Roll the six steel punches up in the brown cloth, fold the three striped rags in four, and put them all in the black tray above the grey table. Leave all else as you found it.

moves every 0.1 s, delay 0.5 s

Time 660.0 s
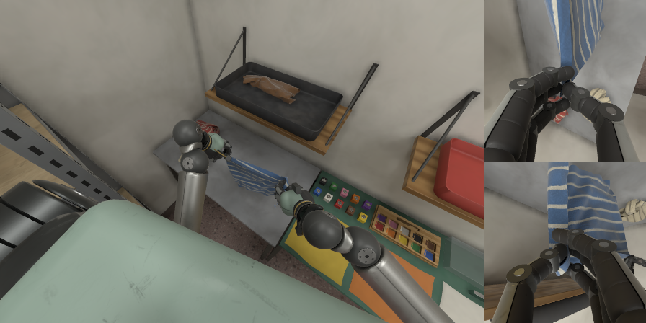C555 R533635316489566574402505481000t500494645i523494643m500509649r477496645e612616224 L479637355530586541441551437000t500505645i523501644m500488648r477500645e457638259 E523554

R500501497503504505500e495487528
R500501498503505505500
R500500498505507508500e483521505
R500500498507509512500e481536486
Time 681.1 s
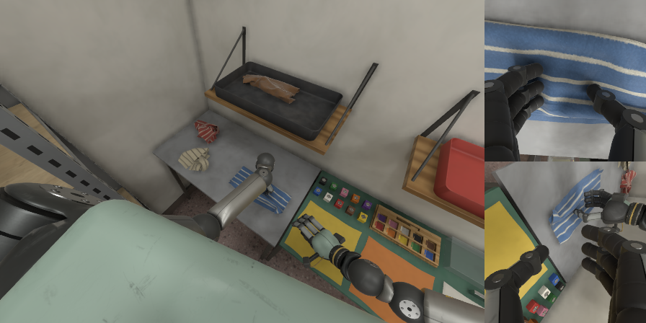C555 R553668292463565567461424553040t500470645i523528647m500528647r477528646e637580215 L521704351500600500581500442047t500533645i523468647m500469647r477468647e469632280 E523554

Lt500493498r500505499
Lt500495499i500504500m500504500r500504500
Li500504500
L499501499t500498500
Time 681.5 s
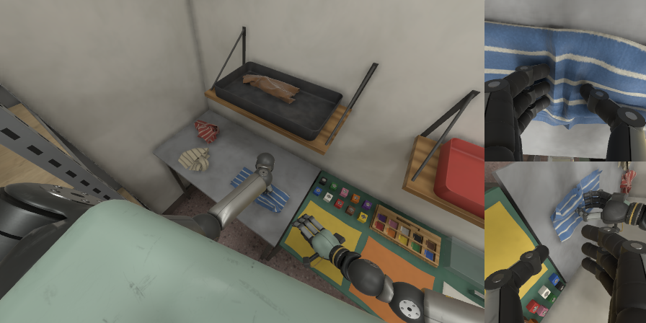C555 R553668292463565566461424553040t500470645i523528647m500528647r477528646e636580215 L521704350500600500581500442032t500525644i523474646m500475646r477475646e469632280 E523554

Lt500500501
Lt500502501
Lt500503502i500500501
Li500499501
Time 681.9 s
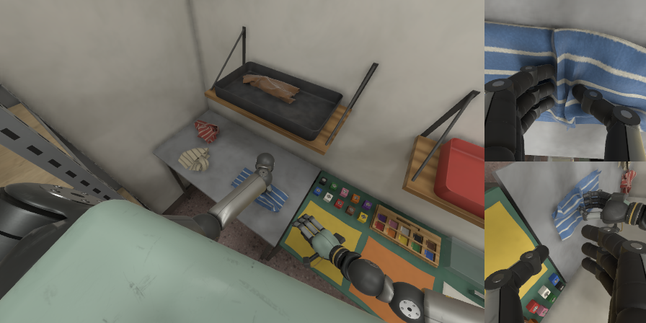C555 R553668292463565566461424553040t500470645i523528647m500528647r477528646e637580215 L521704350500600500581500442018t500517642i523480645m500481646r477481646e469632280 E523554

Lm500499501r500500501
Lt500502501
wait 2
Lt500500501m500501500
L499501499501500501500t500497499i500502500m500502500r500502499
Lt500493498i500504499m500504499r500504499
L499501499501500501500t500492497i500505499m500505499r500505499
L499501499
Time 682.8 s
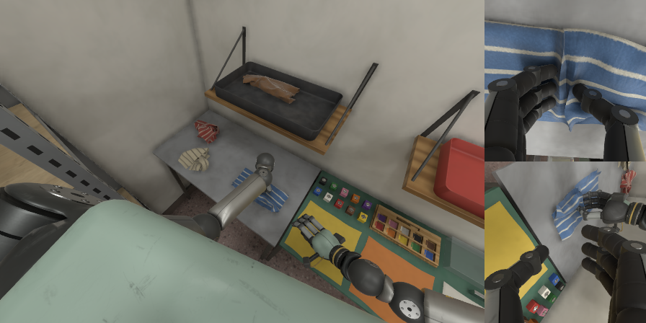C555 R553668292463565567461424553040t500470645i523528647m500528647r477528646e637580215 L521704351500600500581500442019t500518644i523482646m500482646r477482646e469632280 E523554

L499500499501500501500i500503500r500504500
Lt500496499i500503500m500503500
hold
Lt500496499r500502499
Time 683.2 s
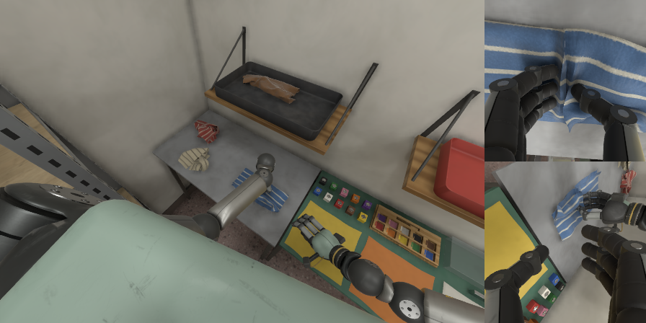C555 R553668292463565566461424553040t500470645i523528647m500528647r477528646e636580215 L521704350498600501581502442011t500514643i523484645m500485645r477484646e469632280 E523554

Li500503499m500503499r500503499
Lt500495499
Lm500503499
hold
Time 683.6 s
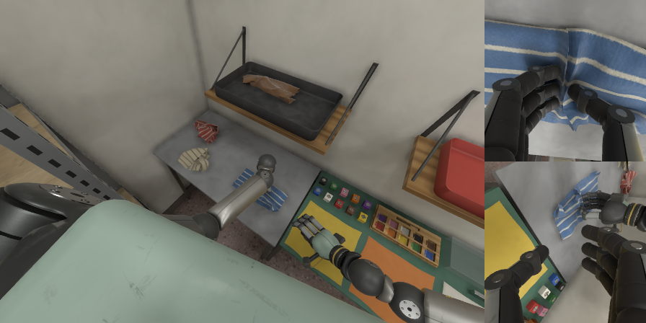C555 R553668292463565567461424553040t500470645i523528647m500528647r477528646e636580215 L521704350497600502581503442008t500512642i523486646m500487646r477487646e469632280 E523554

Li500503499m500504499
hold
Lr500503499
Lt500495498
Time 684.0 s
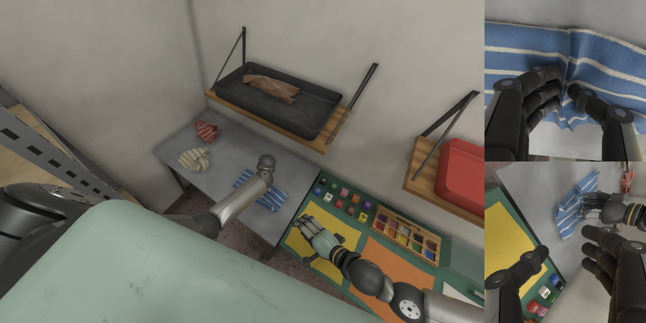C555 R553668292463565566461424553040t500470645i523528647m500528647r477528646e636580215 L521704350498600502581503442006t500511643i523487645m500487646r477488645e469632280 E523554

L499499500
L499497500
L499495500
L499495499
L499495499i500503500
L499494499
L499491500
L499489500i500503499
L499487500
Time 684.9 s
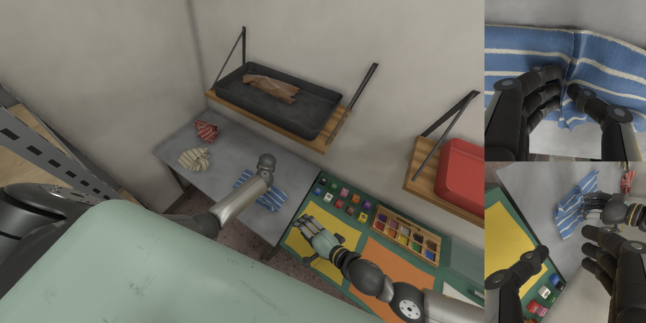C555 R553668292463565566461424553040t500470645i523528647m500528647r477528646e636580215 L521703350498600502581503442006t500511643i523488645m500487646r477489645e468633280 E523554

L499485500
L499485500
L499486500
L499492499
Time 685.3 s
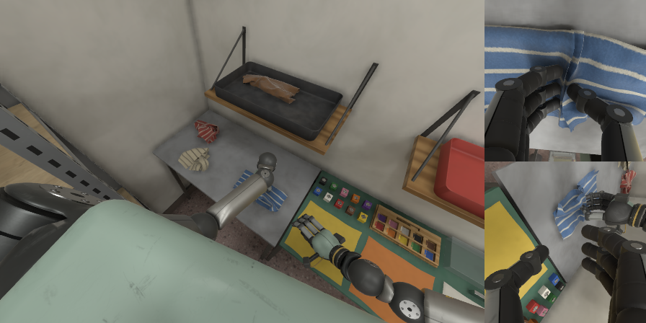C555 R553668292463565566461424553040t500470645i523528647m500528647r477528646e636580215 L521700350497600502581503442006t500511643i523488646m500487646r477489645e467633281 E523554

L499497499
hold
hold
hold
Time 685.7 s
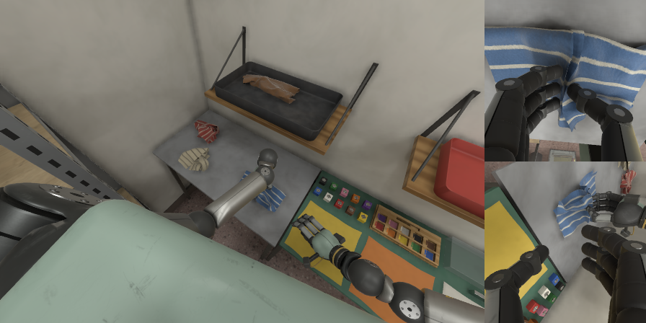C555 R553668292463565566461424553040t500470645i523528647m500528647r477528646e636580215 L521694350498600502581503442006t500511643i523488646m500487646r477489645e465633283 E523554

L496489498501501499500
L493478495502501497500
L491473494502501496500
L491473494502501496500
L490473495503503496500
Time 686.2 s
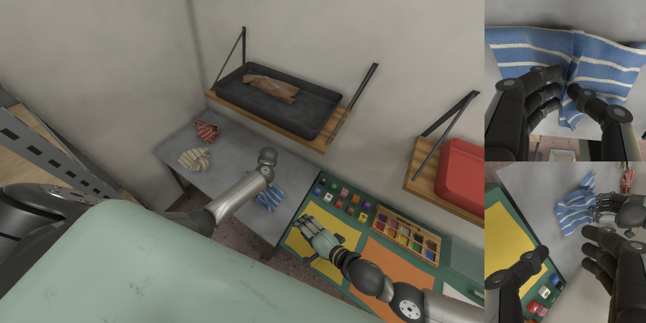C555 R553668292463565566461424553040t500470645i523528647m500528647r477528646e636580215 L521693350497600502581503442006t500511643i523488646m500487646r477489645e465633283 E523554

L489472495504505495500
L488471494506508495500
L487470494508511496500
L486468493508513496500
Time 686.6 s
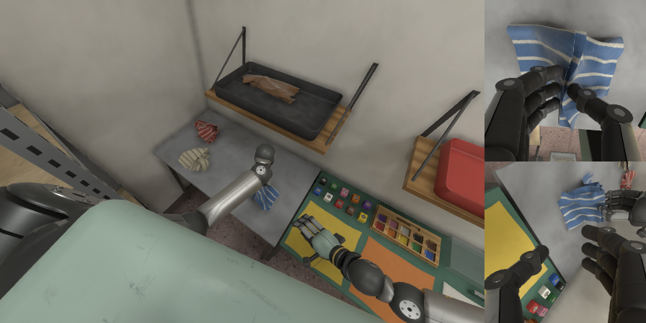C555 R553668292463565567461424552040t500470645i523528647m500528647r477528646e637580215 L518682348503600505581501441006t500511643i523488646m500487646r477489645e458635281 E523554

L486470494507512496500
L491483496505508498500
L497495499
L499499500r500502500
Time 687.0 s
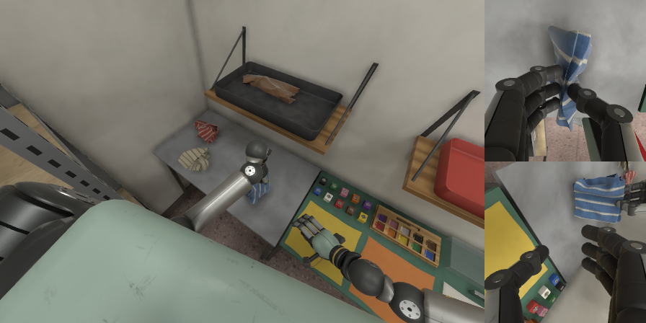C555 R553668292463565566461424553040t500470645i523528647m500528647r477528646e637580215 L514670346511598514573502432006t500511643i523488646m500487646r477489645e448636278 E523554

hold
hold
Lt500495498
Lm500505499
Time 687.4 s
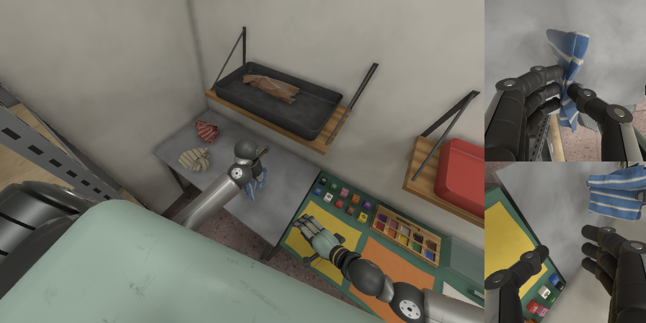C555 R553668292463565567461424553040t500470645i523528647m500528647r477528646e637580215 L511662345516597520564505423006t500511643i523489646m500487646r477489645e444637275 E523554

Lr500502499
hold
hold
hold
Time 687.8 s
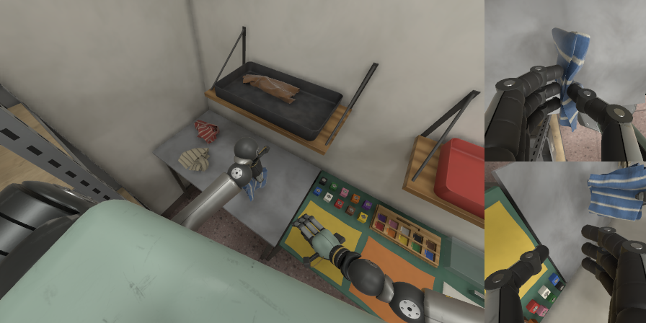C555 R553668292463565566461424553040t500470645i523528647m500528647r477528646e637580215 L510661345516597520564505423006t500511643i523489646m500487646r477489646e443637275 E523554

hold
hold
hold
hold
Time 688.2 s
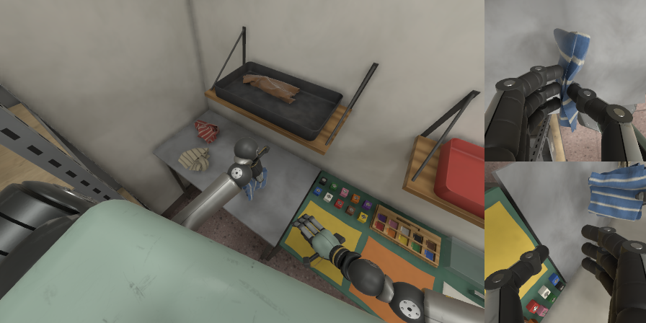C555 R553668292463565566461424553040t500470645i523528647m500528647r477528646e637580215 L510662345516597520564505423006t500511643i523489646m500488646r477490645e443637275 E523554

hold
hold
hold
hold
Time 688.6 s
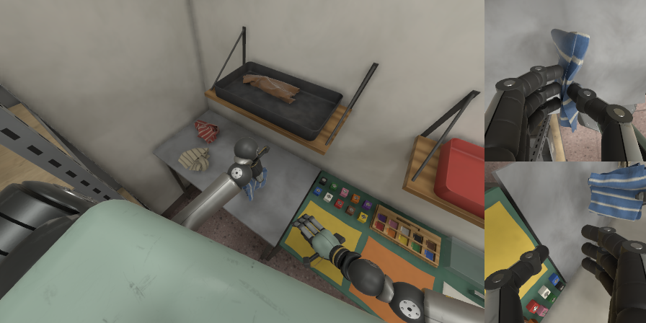C555 R553668292463565566461424553040t500470645i523528647m500528647r477528646e637580215 L510662345516597520564505424006t500511643i523489646m500488646r477490645e443637275 E523554

hold
hold
hold
hold
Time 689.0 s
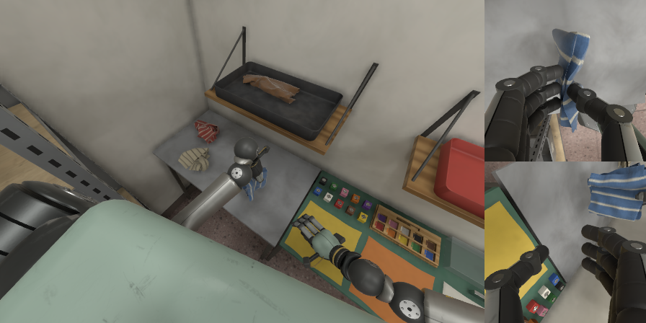C555 R553668292463565566461424553040t500470645i523528647m500528647r477528646e637580215 L510662345516597520564505424006t500511643i523489646m500488646r477490645e443637275 E523554

L498489502504505499500
L497478504508511499500
L496474504509513500500
L496474504509512500500
L497474504509512500500
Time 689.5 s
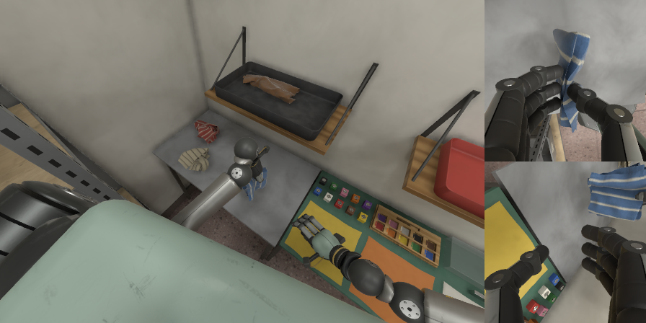C555 R553668292463565566461424553040t500470645i523528647m500528647r477528646e637580215 L510662345516597520564505424006t500511643i523489646m500488646r477490645e443637275 E523554

L498475504509512500500t500495498
L501472504510513500500
L503469504510512500500
L505467504510512500500r500502500
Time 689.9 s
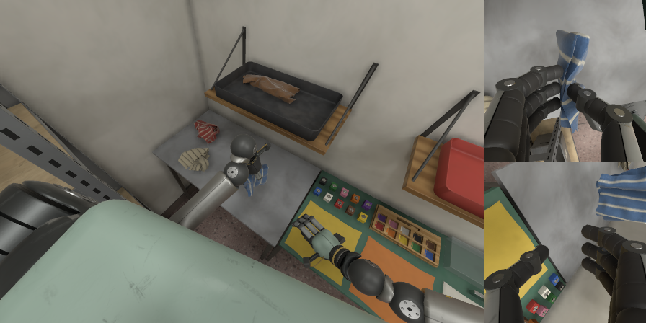C555 R553668292463565567461424552040t500470645i523528647m500528647r477528646e637580215 L510653347520594527552514416005t500511643i523489645m500488646r477490645e441637275 E523554

L507465503510512500500
L508464503510511500500i500502500
L508464502510511500500t500495498
L508463501511512500500
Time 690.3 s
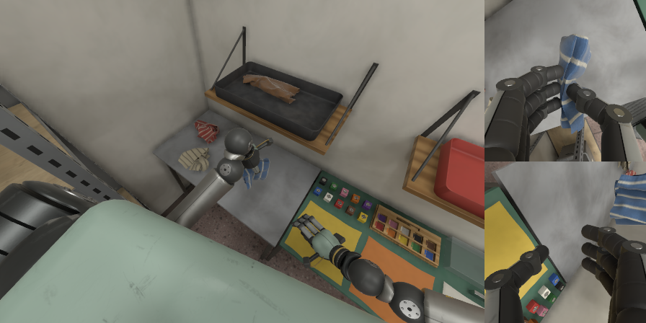C555 R553668292463565566461424553040t500470645i523528647m500528647r477528646e637580215 L510641349526589537535527410005t500510643i523489645m500488646r477490645e441636277 E523554

L509463500511511500500i500502499
L509462499512510500500m500505498
L509460498512509499500t500495498
L509460497512509499500r500502499
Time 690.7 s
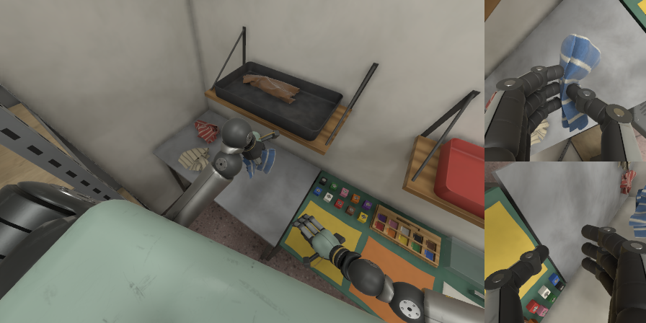C555 R553668292463565566461424553040t500470645i523528647m500528647r477528646e637580215 L514625351532583545519541411005t500510643i523490645m500488646r477491645e444635282 E523554

L509461497512509499500
L510460497512510499500
L510462497512509500500
L510466497511508501500
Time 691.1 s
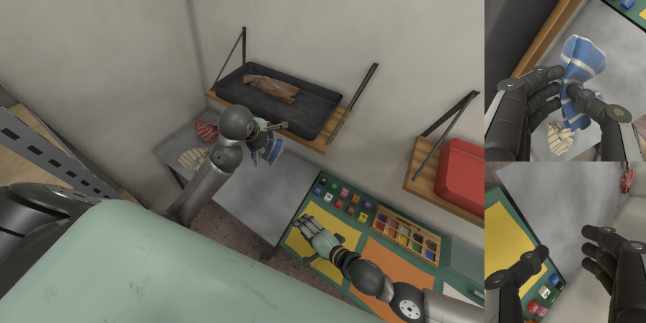C555 R553668292463565566461424553040t500470645i523528647m500528647r477528646e637580215 L518608351540575553505556417005t500510643i523491645m500488646r477491645e448633288 E523554

L510469497511508502500
L509471497511507502500
L509471497511507502500
L510471497511507503500
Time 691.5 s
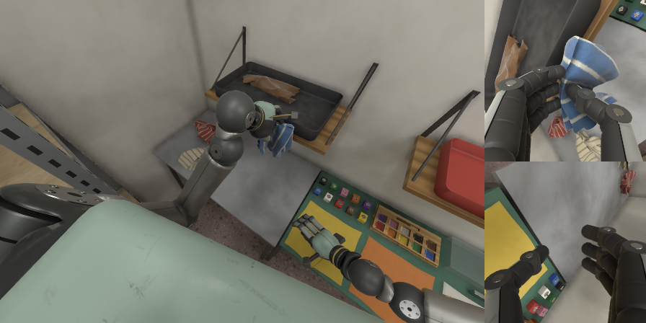C555 R553668292463565566461424553040t500470645i523528647m500528647r477528646e637580215 L523591350549564559494570429004t500510643i523491645m500488646r477491645e455630294 E523554

L509473497511507503500
L505484498
L500494499502501500500
L498499499
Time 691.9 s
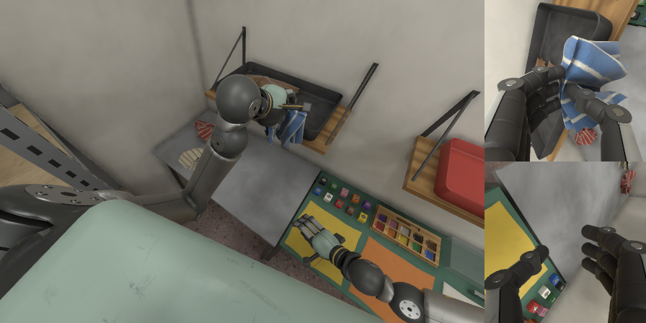C555 R553668292463565566461424553040t500470645i523528647m500528647r477528646e637580215 L528577349554555564485581443004t500510643i523491645m500488646r477491645e461626300 E523554

hold
hold
hold
hold
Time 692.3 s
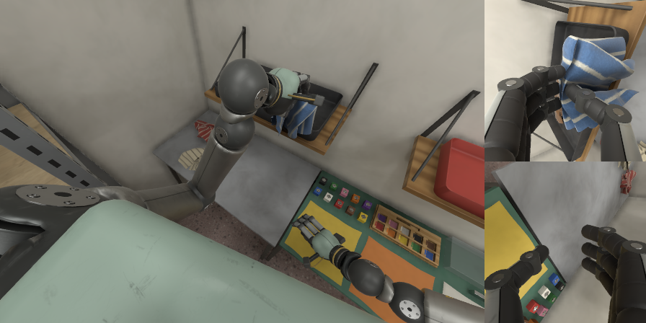C555 R553668292463565567461424553040t500470645i523528647m500528647r477528646e636580215 L532568348557550566478586454004t500510643i523491645m500488646r477491645e465622304 E523554

hold
hold
hold
hold
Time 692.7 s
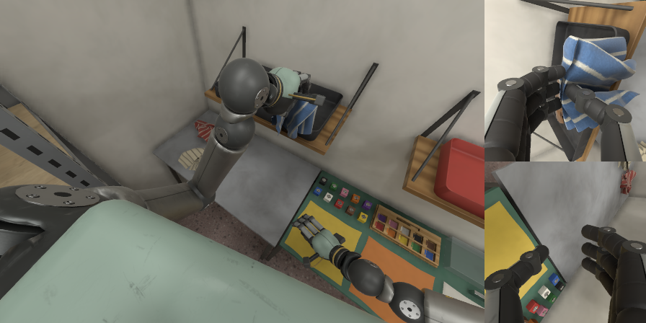C555 R553668292463565566461424553040t500470645i523528647m500528647r477528646e637580215 L532568348557549566478586455004t500510643i523491645m500488646r477491645e465622304 E523554

L505504508500500502500
L512508516499500504500
L514509518498500505500
L514509518499500505500
L514510518499500505500
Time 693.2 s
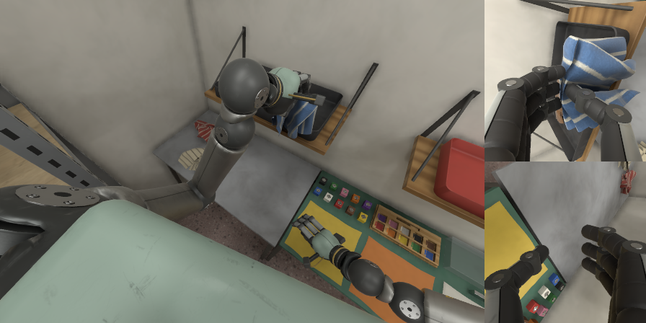C555 R553668292463565566461424553040t500470645i523528647m500528647r477528646e637580215 L532568348557549566478586455004t500510643i523491645m500488646r477491645e465622304 E523554

L513510518499500505500
L513509518499500505500
L513509517498500505500
L513510517497500505500
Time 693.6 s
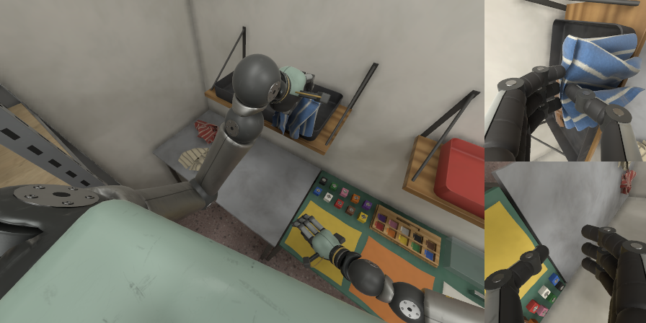C555 R553668292463565566461424553040t500470645i523528647m500528647r477528646e637580215 L537572355553554565473584453004t500510643i523491645m500488646r477491645e468621305 E523554

L511510516497500505500
L510510514496501504500
L509510513495500504500
L509510513494500504500
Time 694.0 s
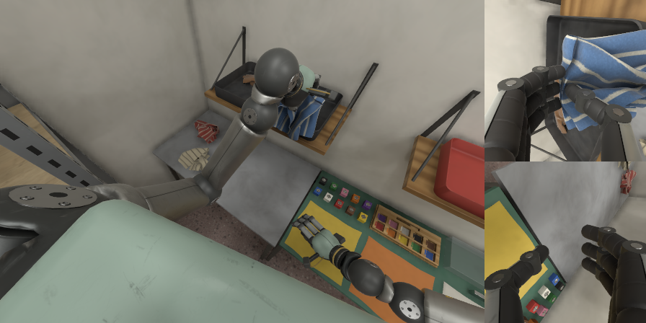C555 R553668292463565567461424553040t500470645i523528647m500528647r477528646e637580215 L544577363549560564466580451004t500510643i523491645m500488646r477491645e472618307 E523554

L509510514494500505500
L509511513495500505500
L508510513495500504500
L508510513494500504500
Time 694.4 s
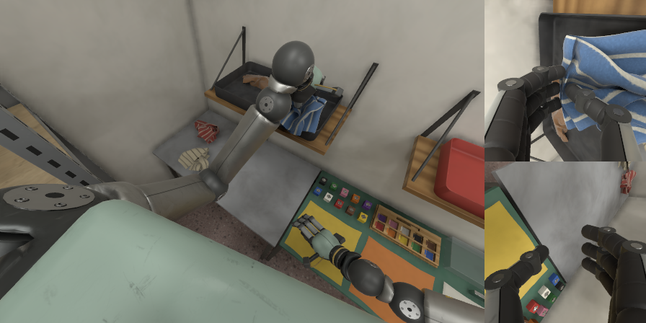C555 R553668292463565566461424553040t500470645i523528647m500528647r477528646e636580215 L549582371544567560460574447004t500510643i523491645m500488646r477491645e477614308 E523554

L508510512495500504500
L504506507
L500501501499500501500
hold
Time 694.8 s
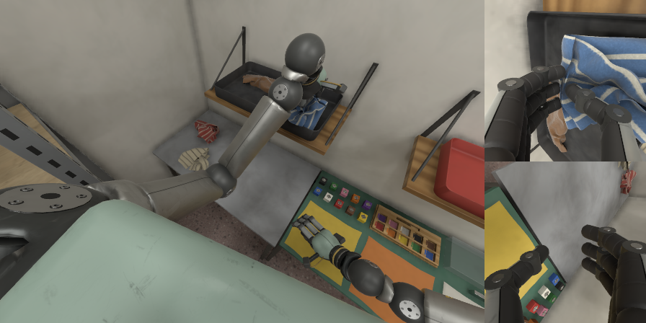C555 R553668292463565566461424553040t500470645i523528647m500528647r477528646e636580215 L554587377539575553455566440004t500510643i523491645m500488646r477491645e483610310 E523554

hold
hold
hold
L498499500
